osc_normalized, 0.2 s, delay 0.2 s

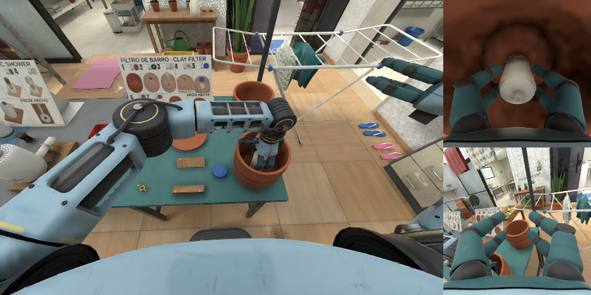R 425 -388 407, 90 43 -7, 40 -88 -26, 36, tips 19 -26 131, 19 26 131, -19 26 131, -19 -26 131. L 387 -163 104, 0 0 -100, 100 -1 0, 47, tips 19 31 130, 19 -32 131, -19 -32 131, -19 31 130. Base. Camera 124 -7 589, 55 -3 -83, -5 -100 0

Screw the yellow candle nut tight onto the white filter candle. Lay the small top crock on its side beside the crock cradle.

[0.000, 0.000, 0.000, 0.000, 0.000, 0.000, 0.36, 0.000, 0.000, 0.000, 0.000, 0.000, 0.000, 0.000, 0.000, 0.000, 0.000, 0.000, 0.000, 0.029, -0.032, 0.165, 0.000, 0.000, 0.000, 0.11, 0.000, 0.000, 0.000, 0.000, 0.000, 0.000, 0.000, 0.000, 0.000, 0.000, 0.000, 0.000, 0.000, 0.000, 0.000]
